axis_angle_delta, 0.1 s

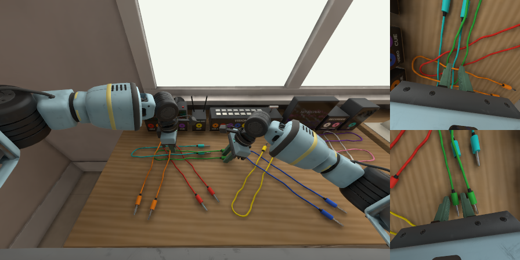R 504 -133 15, 0 34 -94, 100 -1 0, 26. L 521 91 60, 0 0 -100, -100 -2 0, 17. Base. Head 0 46. Camera 190 0 504, 70 0 -72, 0 -100 0

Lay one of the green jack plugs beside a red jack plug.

right position: 0.0 0.0 -0.2; gripper: 0.0
left position: 0.0 0.0 0.0
base: 0.0 0.0 0.0
